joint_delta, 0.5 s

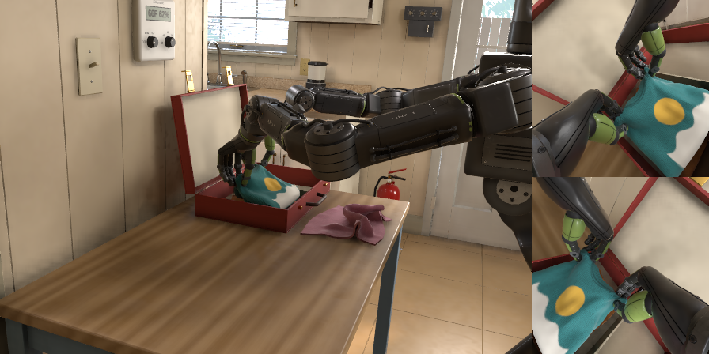R joints 70 22 -70 74 59 -58 23, 626 -39 104, -1 10 -100, 88 47 4, 2, tips 16 41 122, 20 57 125, 4 59 124, -13 55 122, -28 57 110. L joints 69 28 -69 78 60 -60 20, 616 84 99, -2 -4 -100, -88 48 -1, 4, tips 16 -39 123, 22 -58 126, 4 -59 125, -12 -53 122, -27 -55 110. Torso joints 448. Base. Camera 99 1202 461, 36 -89 -27, -92 -39 4

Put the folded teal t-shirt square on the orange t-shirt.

R502504503509499498504498t500506498i500494498m500498499r500501500l500500500 L502503503508497500503496t501489496i499509497m500505498r500500500l500501500 B500500500
